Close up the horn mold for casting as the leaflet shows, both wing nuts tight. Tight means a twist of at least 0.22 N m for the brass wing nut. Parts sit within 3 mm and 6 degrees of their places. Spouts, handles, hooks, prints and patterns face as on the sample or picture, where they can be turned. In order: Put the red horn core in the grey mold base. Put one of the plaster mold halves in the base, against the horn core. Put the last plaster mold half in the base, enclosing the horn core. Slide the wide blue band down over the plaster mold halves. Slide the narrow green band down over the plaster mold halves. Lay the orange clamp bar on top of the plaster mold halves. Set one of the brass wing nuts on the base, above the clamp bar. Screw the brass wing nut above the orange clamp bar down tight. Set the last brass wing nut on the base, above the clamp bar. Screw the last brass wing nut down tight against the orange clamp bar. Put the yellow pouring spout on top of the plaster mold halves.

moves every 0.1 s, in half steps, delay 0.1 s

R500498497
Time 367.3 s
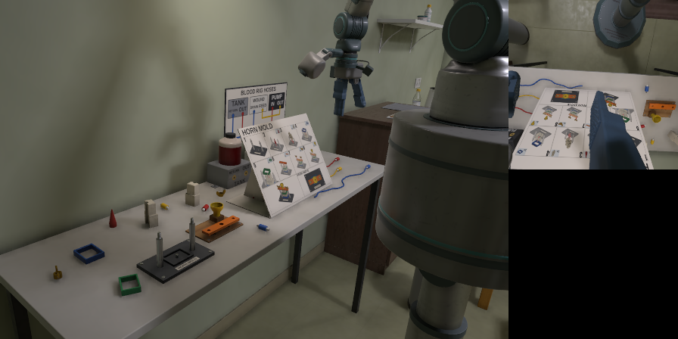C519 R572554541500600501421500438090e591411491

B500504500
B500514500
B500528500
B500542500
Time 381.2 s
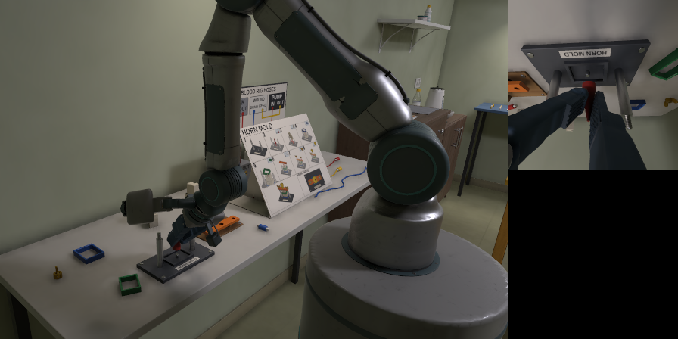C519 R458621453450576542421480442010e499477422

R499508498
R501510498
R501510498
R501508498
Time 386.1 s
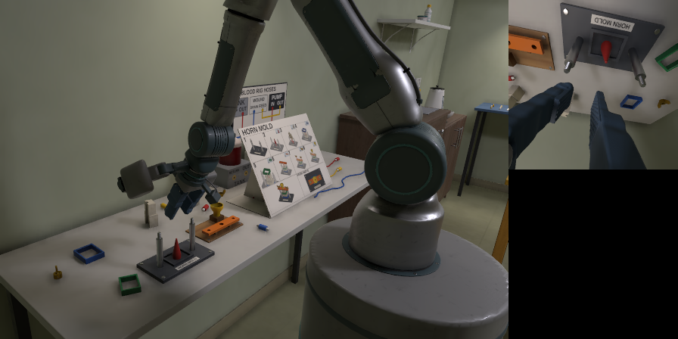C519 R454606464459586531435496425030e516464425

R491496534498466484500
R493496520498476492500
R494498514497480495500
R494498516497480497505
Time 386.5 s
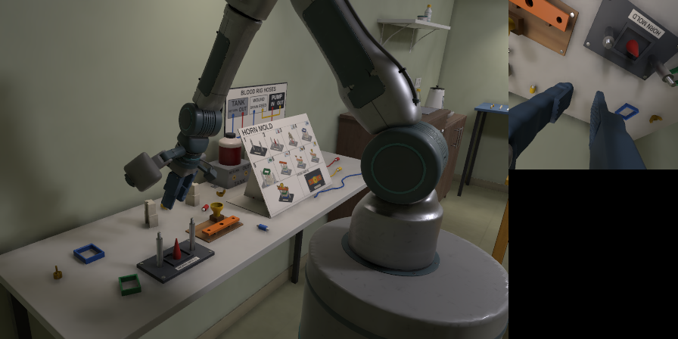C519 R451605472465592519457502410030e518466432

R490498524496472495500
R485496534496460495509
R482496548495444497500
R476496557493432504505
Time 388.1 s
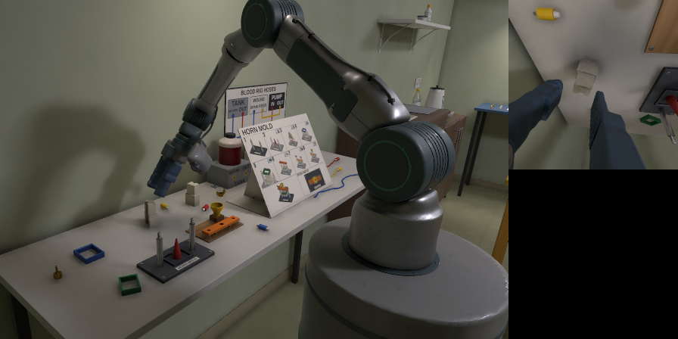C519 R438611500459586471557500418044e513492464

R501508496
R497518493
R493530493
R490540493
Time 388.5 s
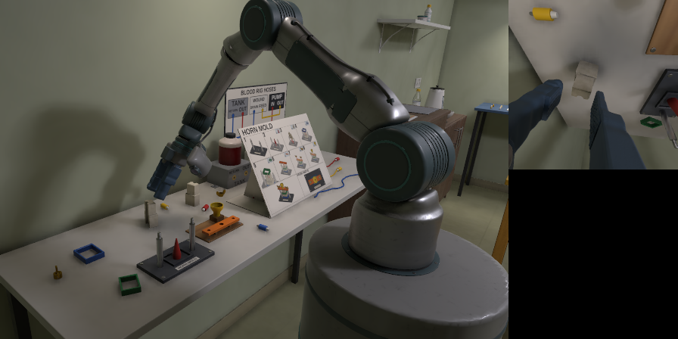C519 R438614500459586471557500418044e512493464

R490542493503500499500
R490536493
R493524495
R497514498
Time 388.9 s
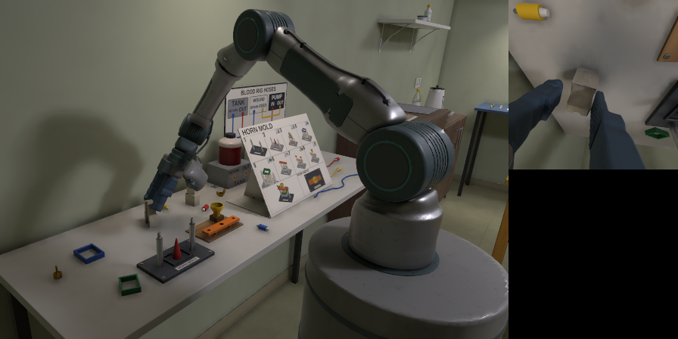C519 R436622499459587472557500418044e509499465

hold
hold
R499496497500500500481
R499498497
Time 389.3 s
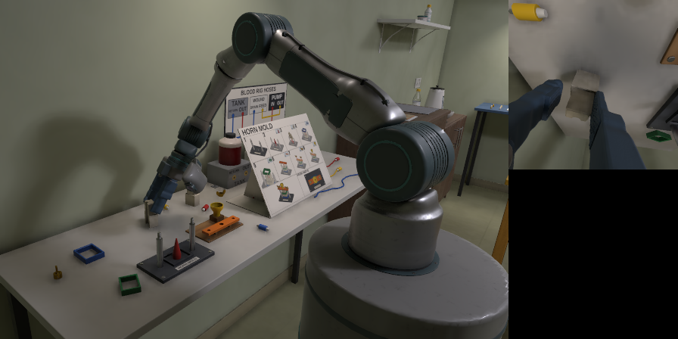C519 R435624499459587472557500418044e508501466

hold
hold
hold
hold
R501498496500500500492
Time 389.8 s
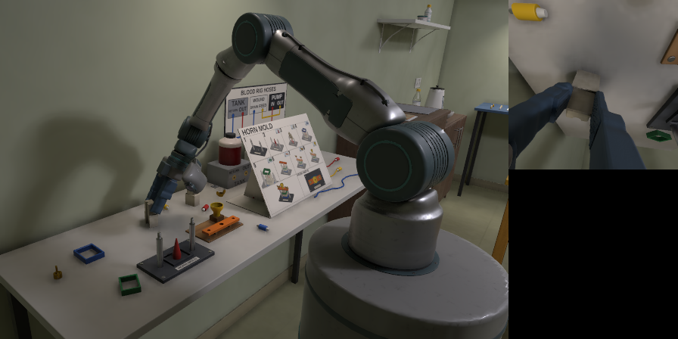C519 R435624499459587472557500418031e508501466

hold
hold
hold
R499488497
R503474495
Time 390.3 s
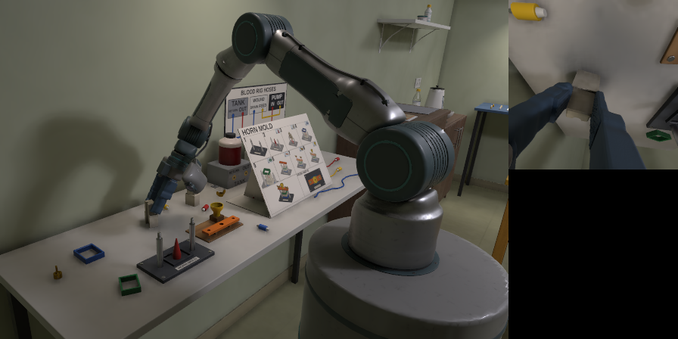C519 R435624499459587472557500418031e508501466

R514458480502496501500
R526446462502492501500
R542440441502488501500
R556440422500484500500
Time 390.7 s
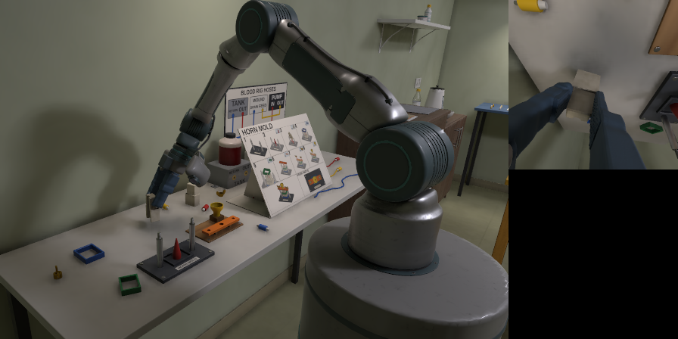C519 R438616495459587471559501419031e511493462

R567446407499480502500
R569452401499478502500
R570456399499478499500
R572466399499480499500
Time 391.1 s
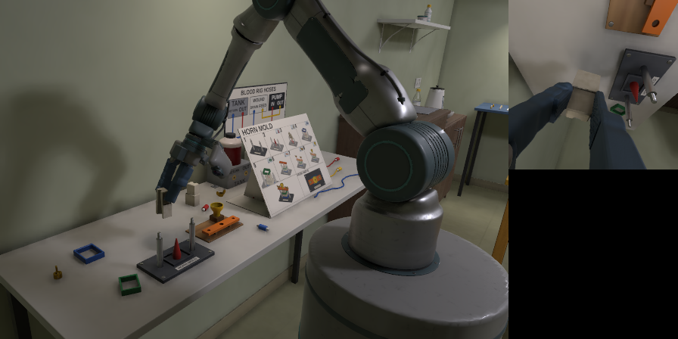C519 R452604477462586467569503428031e519476452

R565500411497482497500
R553534429498486494500
R527560457
R511568481
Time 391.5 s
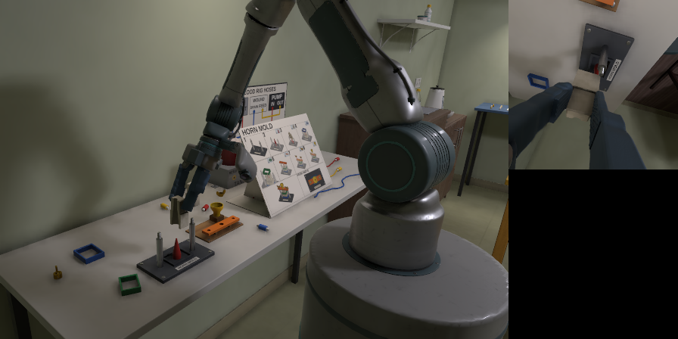C519 R465604459468587462578501437031e523469445

R503554495
R502530499
R500512497
hold
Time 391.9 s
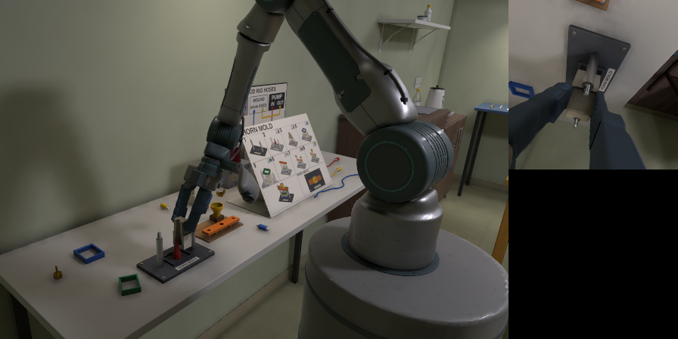C519 R466615457469587461578500438031e518475450

hold
R500498497
hold
R499502496
R498506494
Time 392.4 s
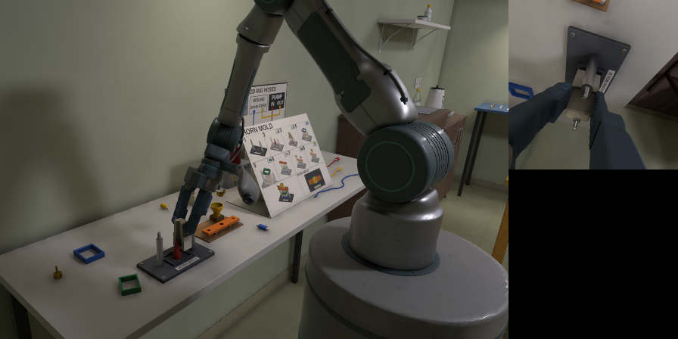C519 R466616457469587461578500437031e518475450

R497508493502500499500
R498508491
R498508491
R498508494
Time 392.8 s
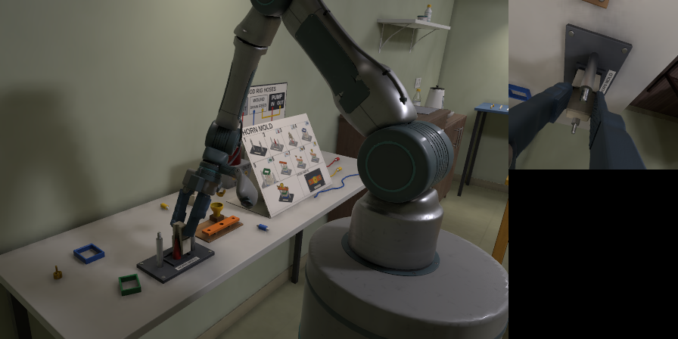C519 R466618456469587462578500438031e517476450

R499508496502498499500
R500508497
R500508497
R500508497
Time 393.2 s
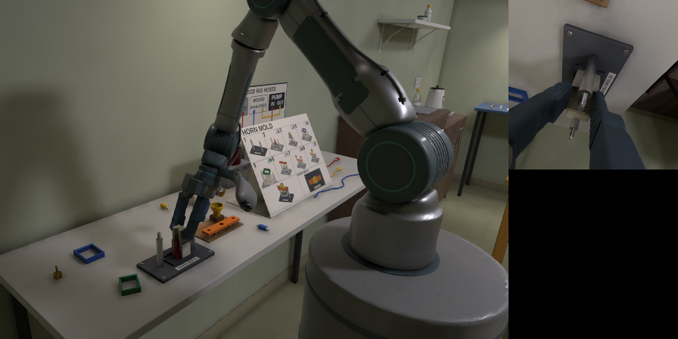C519 R466620456470588462579500438031e515478450

R500510497
R500508497
R500498497
hold
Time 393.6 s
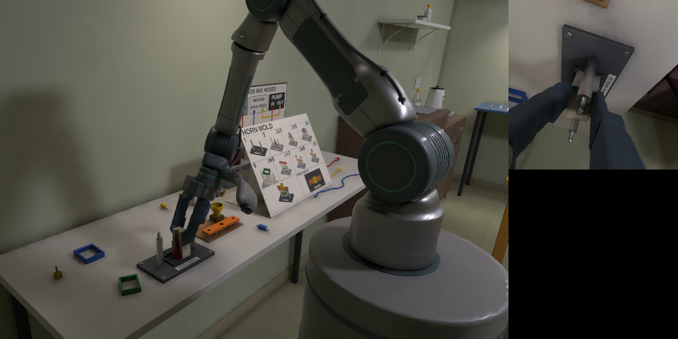C519 R466621456470587461579500438031e515479451

hold
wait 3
R500498497500500500510
hold
R502498496
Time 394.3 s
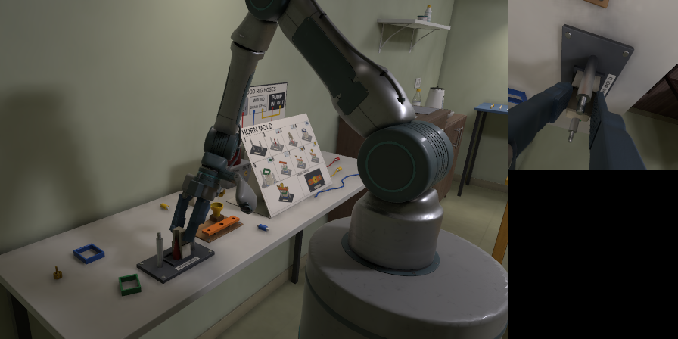C519 R466621455470587462579500438031e515479451

R503498495
hold
hold
hold
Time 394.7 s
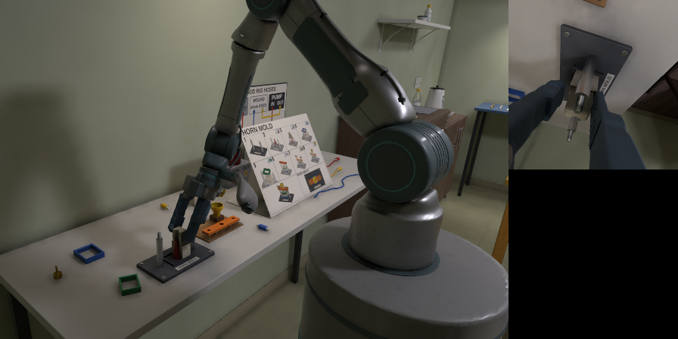C519 R466621455470587462579500438041e515478451

R503488498
R504472499
R507450502
R508432514
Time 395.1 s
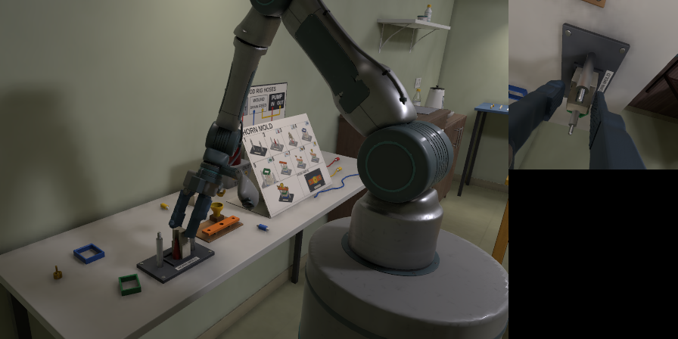C519 R467617455470587462579500438041e517476450

R503430549506496498500
R493440585509490493500
R485462612514486482500
R481484626521484472503
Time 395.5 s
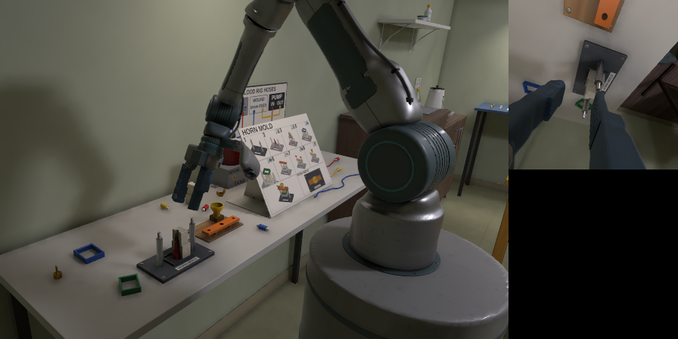C519 R467603469475590465581499442041e523470447

R481496630532484462500
R482500633541484458500
R480500636553488461500
R480500639561494466500
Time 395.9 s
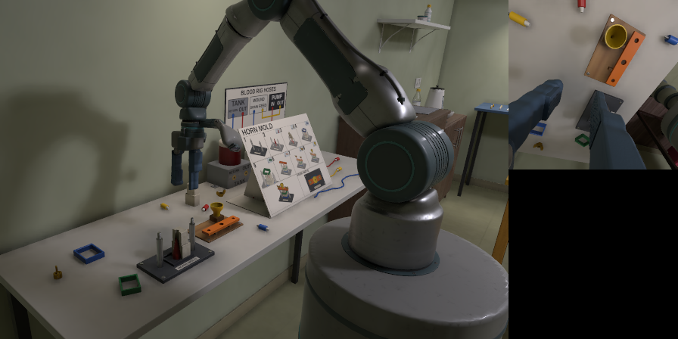C519 R463602498505599486586489450044e516479452

R479504633563498476500
R480514624557498485500
R485526599544498491500
R490536572532498494500
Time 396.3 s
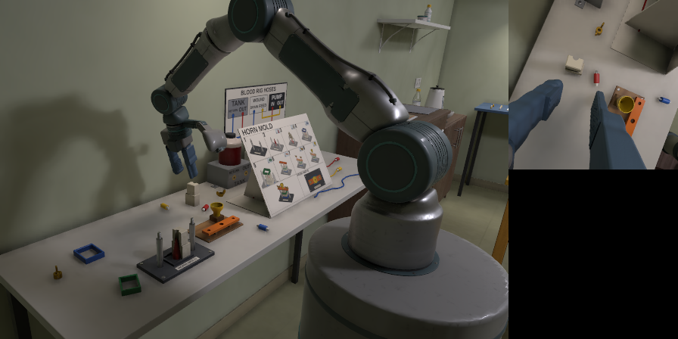C519 R460604526521594526585496447044e507489455

R496536540518498496500
R499530514
R500516500503498501500
hold
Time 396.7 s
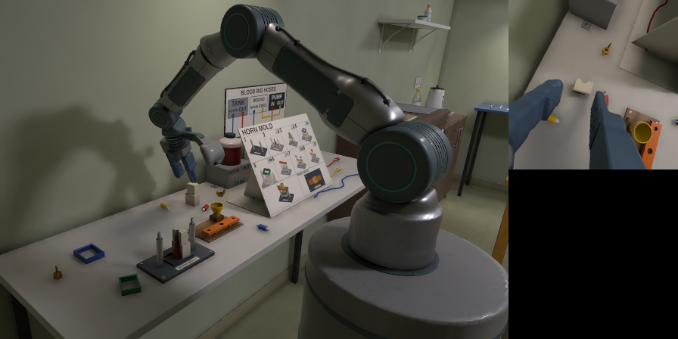C519 R459611535523590536585499448044e503498458

hold
hold
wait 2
R502506499
R503514501
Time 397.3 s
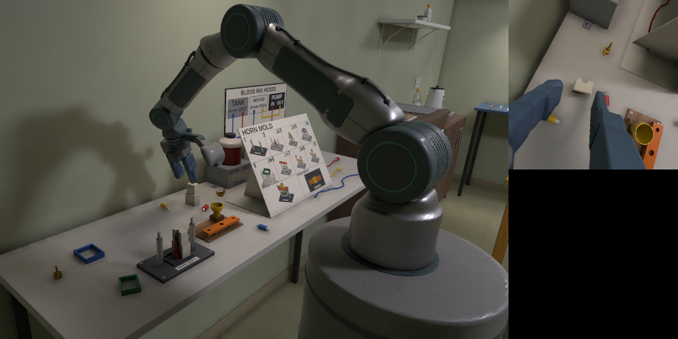C519 R459611534523590537585500448044e503498458

R505526504
R505536504
R506542506
R504540507
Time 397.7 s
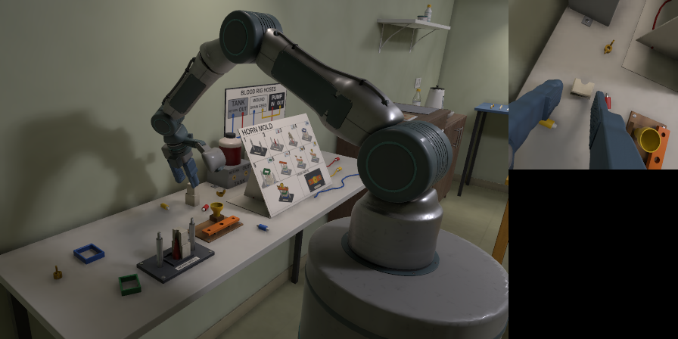C519 R460617536523590537585499448044e502501460

R503530505
R499518503
hold
R499500498
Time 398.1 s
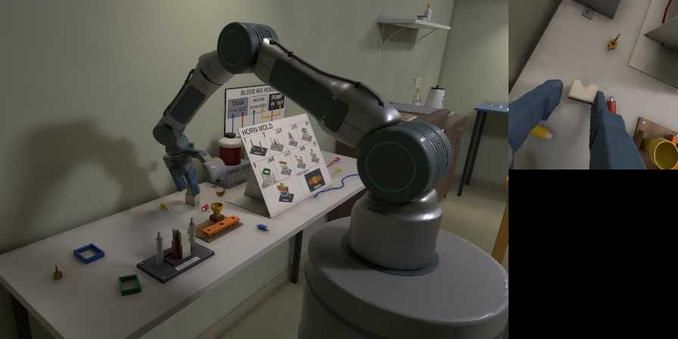C519 R460624537523590537585499448044e501506462

R501498497500500500481
hold
hold
hold
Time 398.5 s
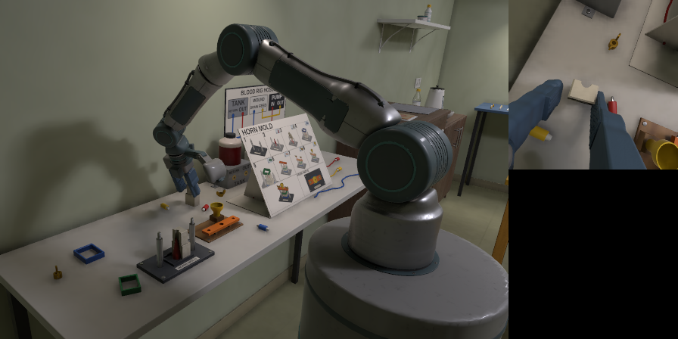C519 R460624538523590536585499448041e501507462

hold
hold
R501496497500500500492
hold
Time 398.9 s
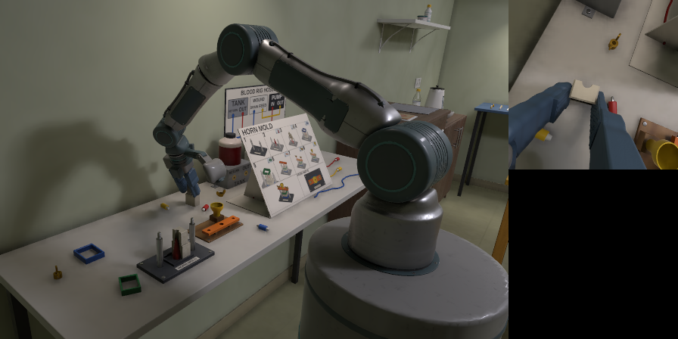C519 R460624538523590536585499448031e501507462

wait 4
R500496496
hold
hold
hold
R501486497
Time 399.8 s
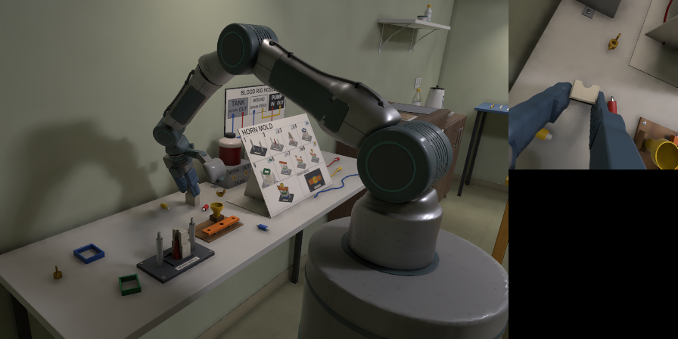C519 R460624537523590536585499448031e501506462

R500474493
R500456477501502502500
R501446455501504502500
R499440426500506500500
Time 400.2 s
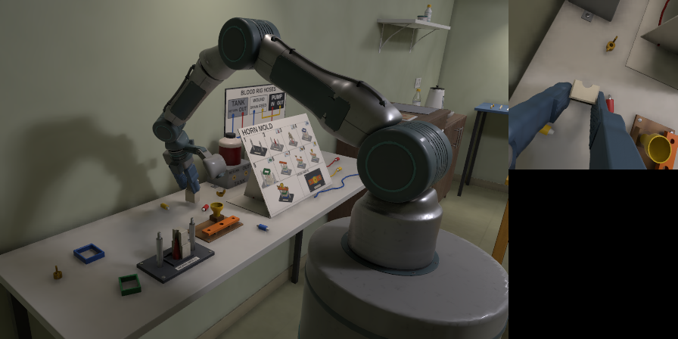C519 R460619536522590536585500448031e502502460

R499446400497508499500
R499456382497508499500
R501464375497508499500
R502468371497510499500
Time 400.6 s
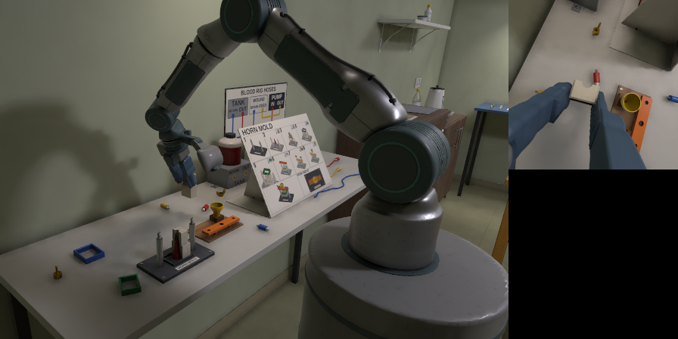C519 R460608517523591535583501444031e503488449

R500470371497510500500
R499470370499510498500
R500470370500508497500
R499470372500506497500
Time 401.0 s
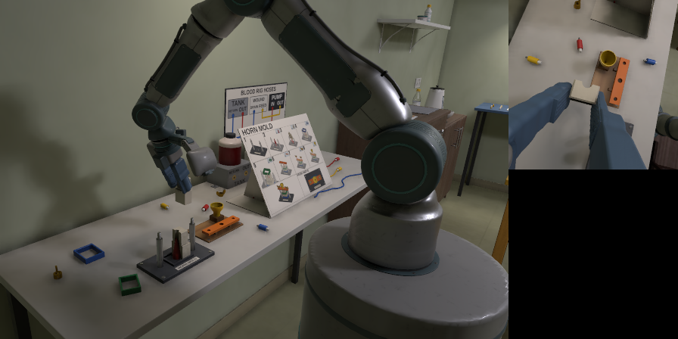C519 R460603493525591533579500439031e504477434

R500470372500504497500
R499478372
R498492375502498499500
R499532398500496497500
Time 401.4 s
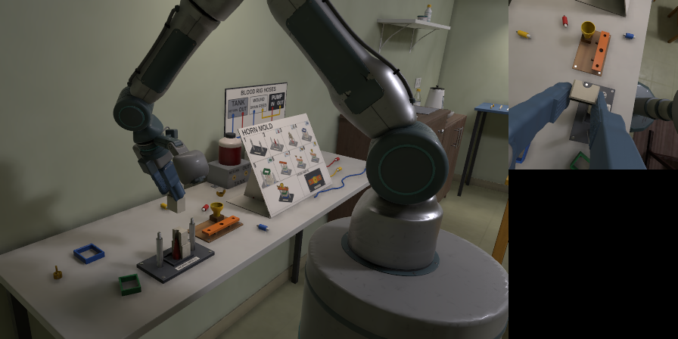C519 R460596466527590534577501436031e506470419

R499570429497496497500
R500586464
R502576486
R502554496
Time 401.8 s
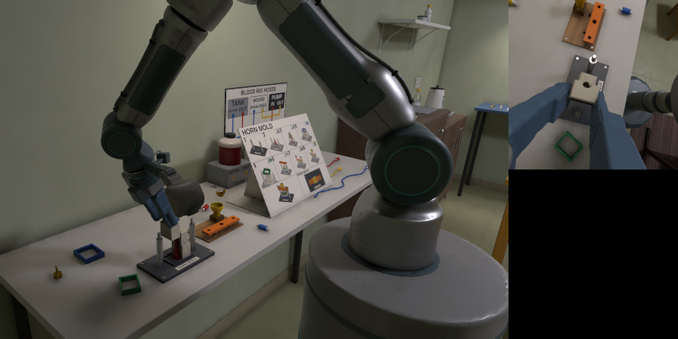C519 R459608447528590534578499438031e499475412

R500532497
R500512497
hold
hold
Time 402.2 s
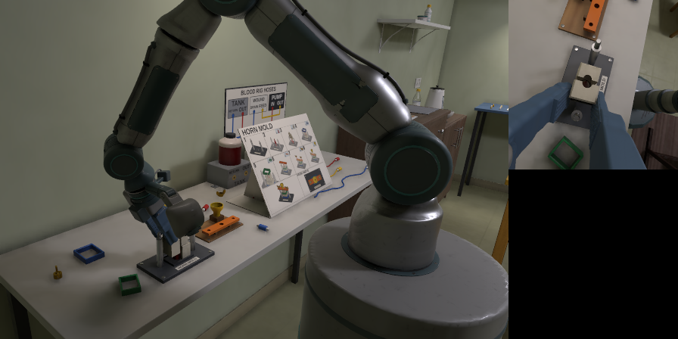C519 R459616447528590534579499438031e495480413

hold
hold
R502500499
hold
hold
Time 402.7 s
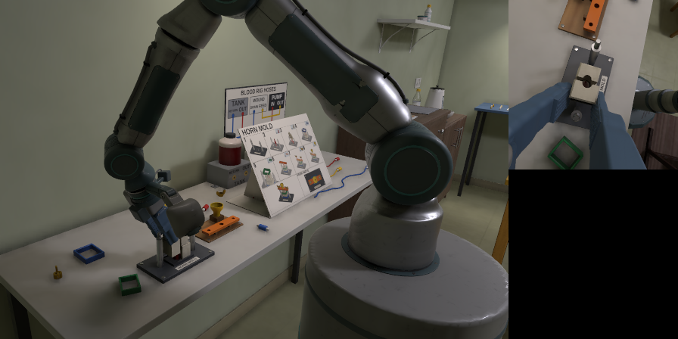C519 R459616447528590534579499438031e495480413

hold
R500500500498500501500
R501504502497500502500
R504506502497500502500
R504506502495500504500
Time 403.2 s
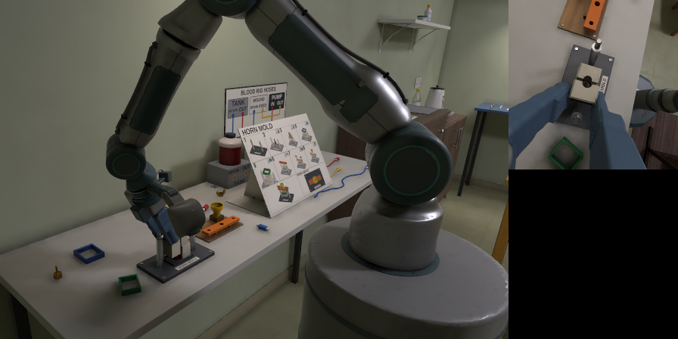C519 R459617447527591532578499438031e495480414

R503506500495500504500
R501506502495500504500
R501508502497500502500
R503508500497500502500
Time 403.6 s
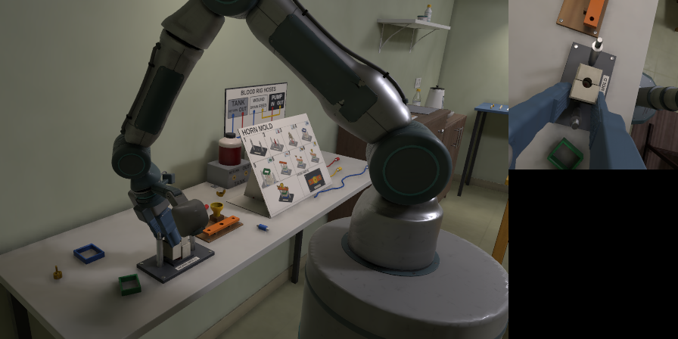C519 R460619448525592529579499438031e495480416

R502508499
R502508499
R502508499
R500498497
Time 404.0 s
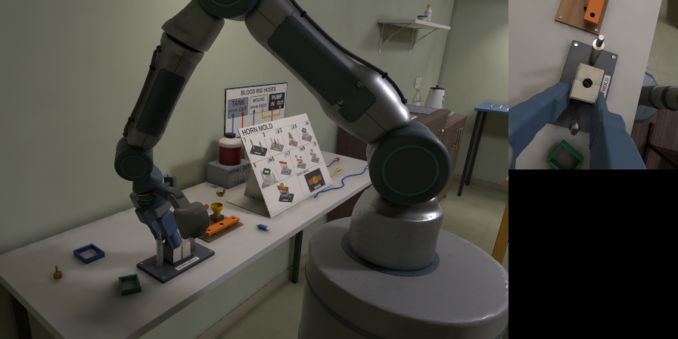C519 R460621448524593528579499438031e495480417

hold
hold
hold
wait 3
R502492499
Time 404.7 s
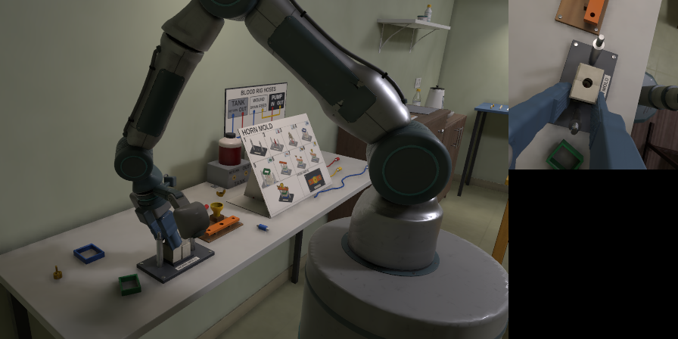C519 R460621448524593528579499438031e495480417

R502488499
R502490499
hold
hold
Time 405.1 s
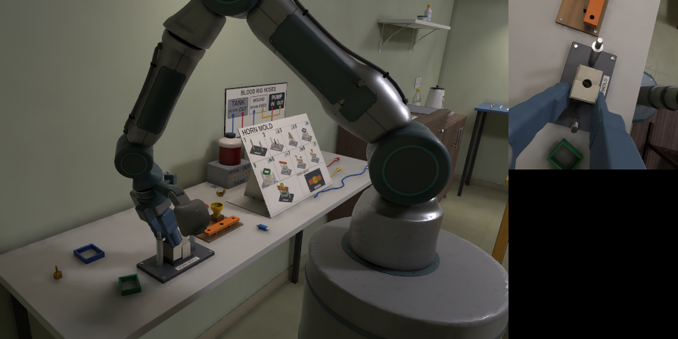C519 R460619448524593528579499438031e496479417

hold
R500502497
R499506496498502501500
R499508496
R500508497
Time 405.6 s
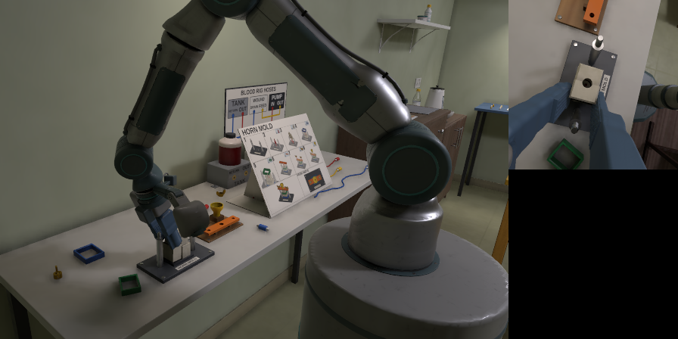C519 R460620448524593527578498438031e495480417

R502508499501500502500
R502498499500500500500
hold
hold
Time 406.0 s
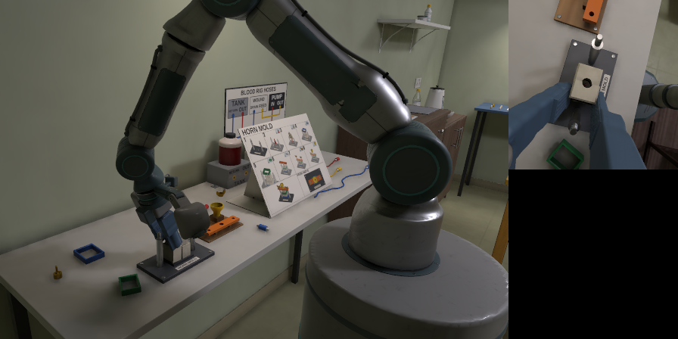C519 R460620448523593527578499437031e495480417

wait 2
R500498497
R500496497
R500492497
R500488497
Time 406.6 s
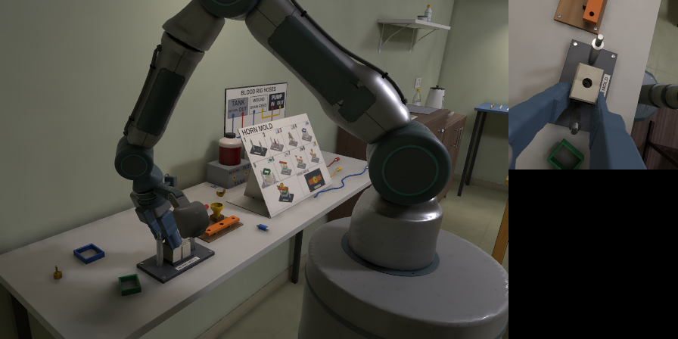C519 R460620448524593527578498437031e495480417

hold
R502496499
R502498499
hold
R500498497501500502500
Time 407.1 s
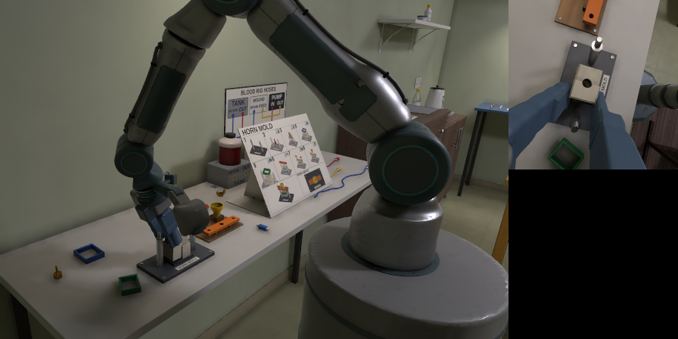C519 R460619448524593527578498437031e496479417

R499502498502500503500
R499506498504500505500
R500508497
R500508497
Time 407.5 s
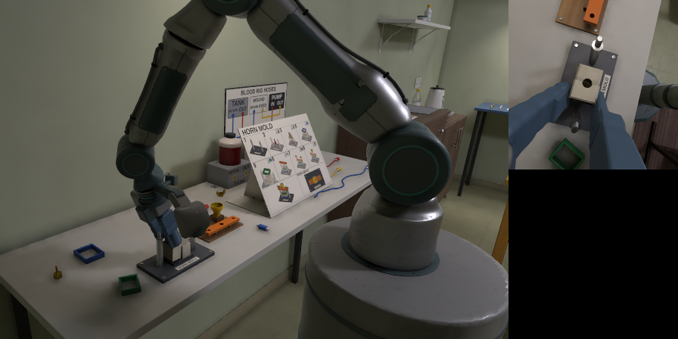C519 R460620448522593528578501437031e496479417

R500508500
R500498497
R502498499
hold
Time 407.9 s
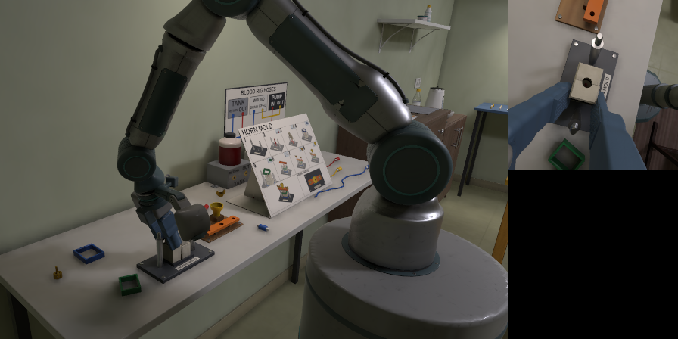C519 R460621448522593528578501437031e495480417

hold
hold
hold
R499492498
R499488498
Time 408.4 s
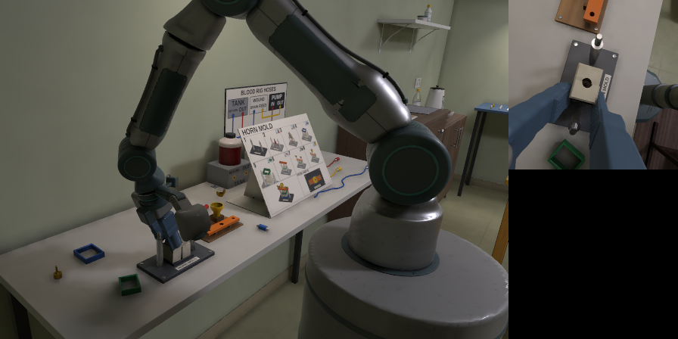C519 R460621448521593529578501437031e495480417

R500490497
hold
hold
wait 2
R499504498
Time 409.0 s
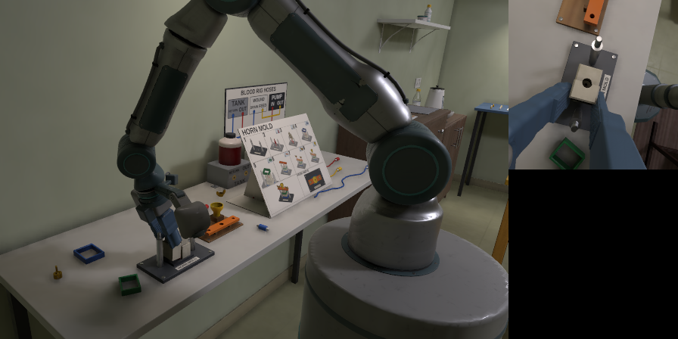C519 R460619448521593529578501437031e496479416

R499506498
R499508498
R502508499
R502508499
